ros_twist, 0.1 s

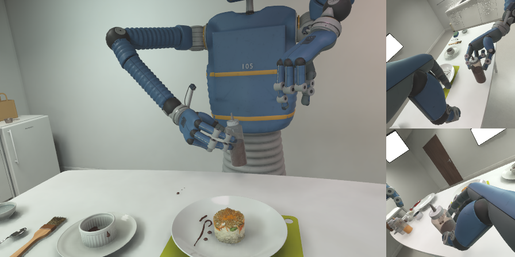R 597 -10 152, -5 90 -43, 100 6 0, 46, tips 26 39 197, 42 113 200, 10 109 198, -18 69 90. L 586 210 287, 1 -1 -100, -73 68 -1, 41, tips 26 -28 198, 27 -121 200, 11 -70 119, -18 -64 106. Camera 1528 185 447, -91 -33 -25, -32 95 -7

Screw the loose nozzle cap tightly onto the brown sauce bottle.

right_twist: {linear: {x: 0.000, y: -0.119, z: -0.001}, angular: {x: 0.01, y: 0.02, z: -0.71}}
right_gripper: {position: 0.031}
right_thumb: {thumb_x: 0.000, thumb_y: 0.000, thumb_z: 0.000}
right_index: {index_x: 0.000, index_y: 0.000, index_z: 0.000}
right_middle: {middle_x: 0.000, middle_y: 0.000, middle_z: 0.000}
right_ring: {ring_x: 0.000, ring_y: 0.000, ring_z: 0.000}
left_twist: {linear: {x: -0.001, y: 0.004, z: 0.000}, angular: {x: 0.00, y: 0.00, z: 0.00}}
left_gripper: {position: 0.041}
left_thumb: {thumb_x: 0.000, thumb_y: 0.000, thumb_z: 0.000}
left_index: {index_x: 0.000, index_y: 0.000, index_z: 0.000}
left_middle: {middle_x: 0.000, middle_y: 0.000, middle_z: 0.000}
left_ring: {ring_x: 0.000, ring_y: 0.000, ring_z: 0.000}
